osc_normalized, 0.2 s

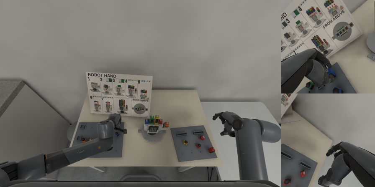R 390 -420 173, -1 1 -100, 100 -1 -1, 46, tips 17 4 124, 27 89 125, 6 44 74, -13 40 66. L 450 145 44, -1 0 -100, -100 2 1, 20, tips 16 -28 124, 25 -66 124, 6 -64 125, -13 -40 66. Base. Head 0 53. Camera 125 0 801, 61 0 -79, 0 -100 0

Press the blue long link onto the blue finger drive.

[0.000, 0.000, 0.000, 0.000, 0.000, 0.000, 0.04, 0.000, 0.000, 0.000, 0.000, 0.000, 0.000, 0.000, 0.000, 0.000, 0.000, 0.000, 0.000, 0.000, 0.000, 0.000, 0.000, 0.000, 0.000, 0.87, 0.003, 0.015, 0.001, 0.004, -0.006, 0.001, 0.000, -0.012, 0.000, 0.000, 0.000, 0.000, 0.000, 0.000, 0.000, 0.000, 0.000]
